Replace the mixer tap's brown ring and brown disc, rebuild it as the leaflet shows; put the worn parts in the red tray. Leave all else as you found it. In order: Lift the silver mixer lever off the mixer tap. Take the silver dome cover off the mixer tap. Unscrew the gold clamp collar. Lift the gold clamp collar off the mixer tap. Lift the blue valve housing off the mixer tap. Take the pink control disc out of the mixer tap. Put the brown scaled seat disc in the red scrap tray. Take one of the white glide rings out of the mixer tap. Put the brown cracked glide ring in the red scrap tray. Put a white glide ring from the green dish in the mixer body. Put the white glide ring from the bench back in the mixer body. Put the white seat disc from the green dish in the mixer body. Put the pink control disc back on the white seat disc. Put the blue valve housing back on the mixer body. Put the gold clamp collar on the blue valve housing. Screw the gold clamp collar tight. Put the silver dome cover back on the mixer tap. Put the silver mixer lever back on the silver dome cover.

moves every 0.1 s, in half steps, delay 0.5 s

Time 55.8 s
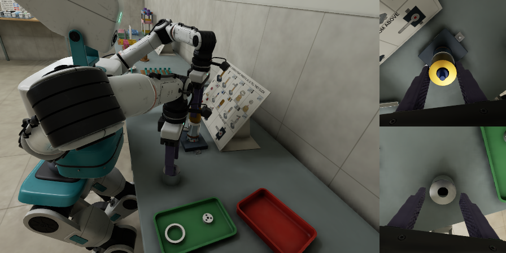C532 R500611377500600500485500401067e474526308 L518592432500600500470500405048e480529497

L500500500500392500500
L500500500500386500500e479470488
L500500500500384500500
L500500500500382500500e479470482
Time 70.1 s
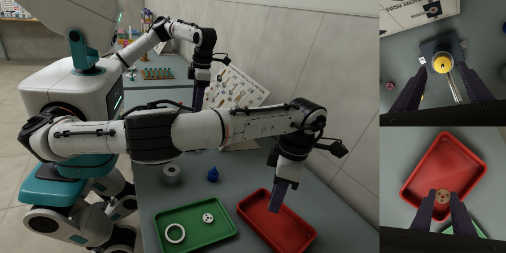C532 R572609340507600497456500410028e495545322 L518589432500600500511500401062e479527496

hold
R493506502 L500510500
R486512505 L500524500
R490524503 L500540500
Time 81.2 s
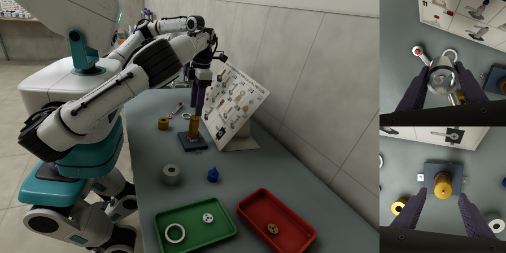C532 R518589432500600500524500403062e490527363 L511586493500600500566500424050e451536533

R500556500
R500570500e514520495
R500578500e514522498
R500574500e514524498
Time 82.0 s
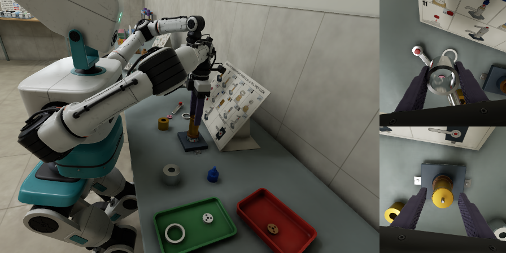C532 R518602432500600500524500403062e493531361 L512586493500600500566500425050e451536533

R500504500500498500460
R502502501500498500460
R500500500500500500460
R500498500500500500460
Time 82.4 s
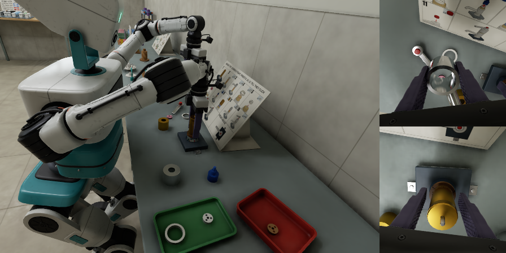C532 R518615432500600500524500403062e495535362 L512586493500600500566500425050e451536533

R500496500500500500490
R500486500500500500490
R500468500500500500490
R500444500
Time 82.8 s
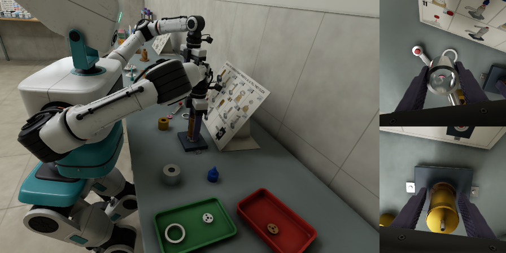C532 R518617432500600500525500403054e496536362 L512586493500600500566500425050e451536533

R500424500
R498416499e479468502
R500414500e476468505
R502414497e479472505
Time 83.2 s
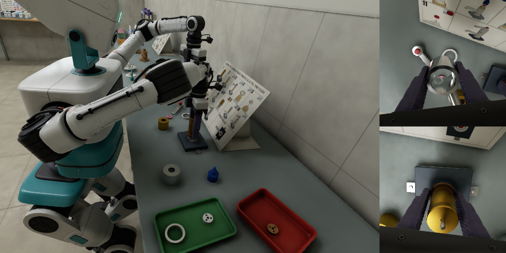C532 R518616432500600500525500403051e496536362 L512586493500600500566500425050e451536533

R505422489500502500500e482476501
R514446473500504500500e489484487
R527474453500508500500e501494468
R543498427500518500500e507502446
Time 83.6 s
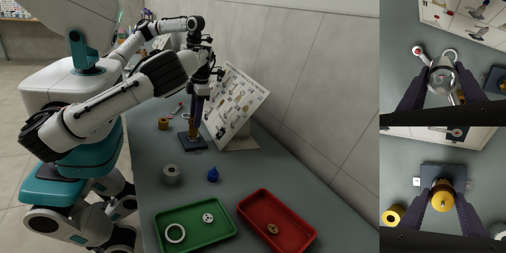C532 R518601432500600500525500403051e492530361 L512586493500600500566500425050e451536533

R554514408500524500500e509508433
R560526398499526502500e509512427
R562532394499528502500e507516429
R561534396498530499500e505520435
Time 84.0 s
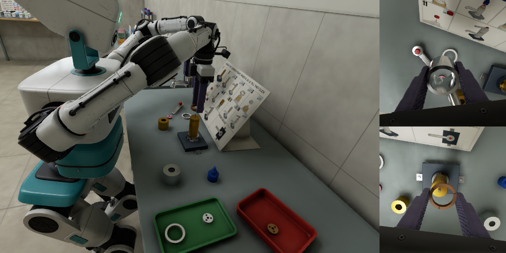C532 R519584429500600500523500403051e489525361 L511586493500600500566500425050e451536533

R559534395498530499500e502522440
R559536395498530499500e503524445
R561536396500528500500e502524452
R561534396500528500500e504526461
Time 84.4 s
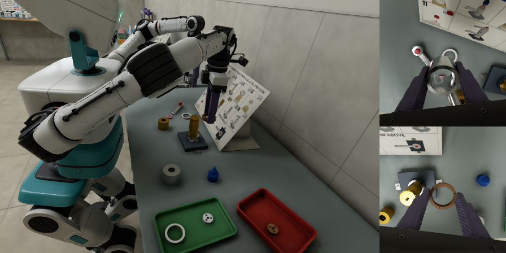C532 R531586410500600501507501400051e490526347 L512586493500600500566500424050e451536533

R561536396498530499500e505528466
R560540398498530499500e507530473
R558548404498528499500e510534480
R549558419498522499500
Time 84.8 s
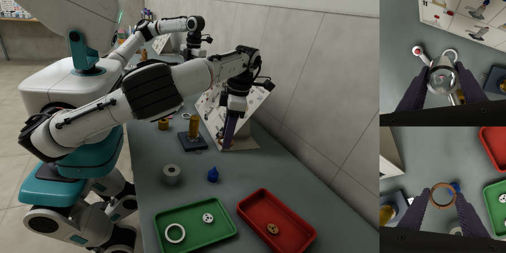C532 R544594387500600500484500401051e491531333 L511586493500600500566500425050e451536533

R537564438498514499500
R521554464498508499500
R509538484
R504518495
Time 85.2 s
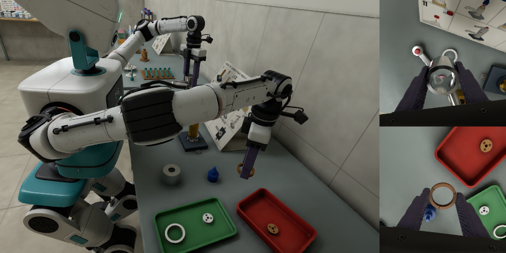C532 R557603364499600501462500407051e493538325 L512586493500600500566500425050e451536533

hold
hold
hold
hold
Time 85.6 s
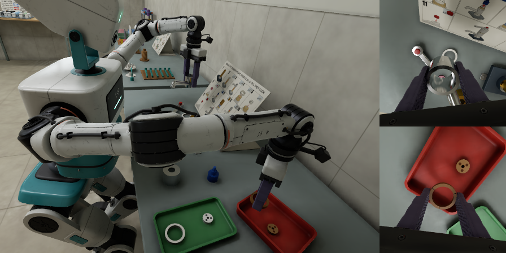C532 R565616350499600500451500413051e495546323 L512586493500600500566500425050e451536533

R498506499
R498516499
R500528500
R499536502
R499530502
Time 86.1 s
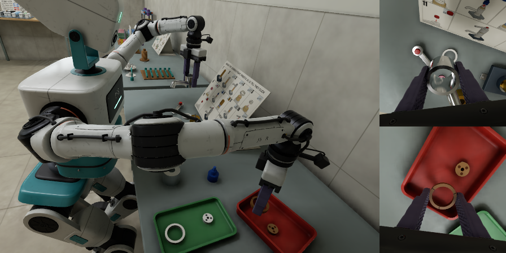C532 R566618349500600500451500413051e496547322 L512586493500600500566500425050e451536533

R500518500501500498500e500500497
R500510500
R500504500500500500511
hold
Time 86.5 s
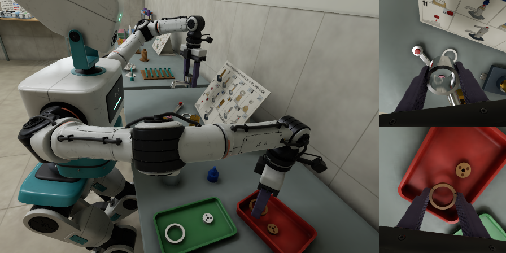C532 R566622349500600500451500413051e496549322 L512586493500600500566500425050e451536533

hold
hold
hold
hold
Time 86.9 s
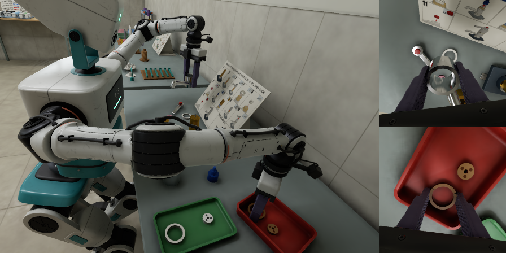C532 R565626349500600500451500413051e496550321 L511586493500600500566500425050e451536533

R500496500
R500484500
R500466500500500500495
R496442499
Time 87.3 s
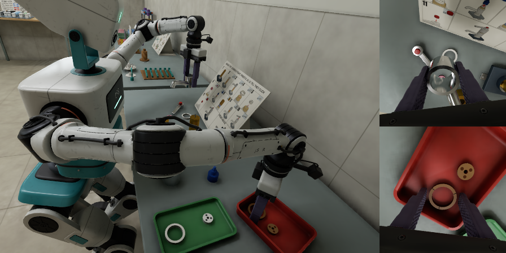C532 R566626349500600500451500413062e496550321 L512586493500600500566500425050e451536533

R488428496
R469444488 L498498499
R445472477e459470448
R416490466e440474422
R393496460
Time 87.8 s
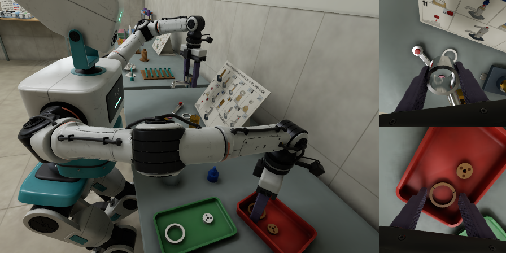C532 R566623349500600500451500413062e496549322 L512586493500600500566500425050e451536533

R381498456e418512398
R378496453
R378498451
R380506455
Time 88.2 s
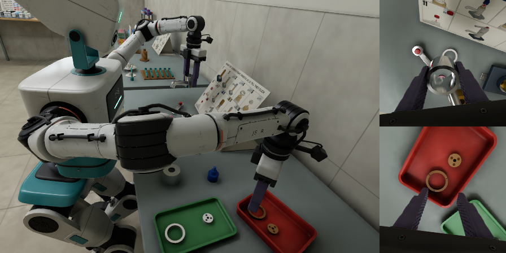C532 R559611346500600500451500413057e490542315 L511586493500600500566500425050e451536533

R395528461
R416546466
R446548478
R474538491
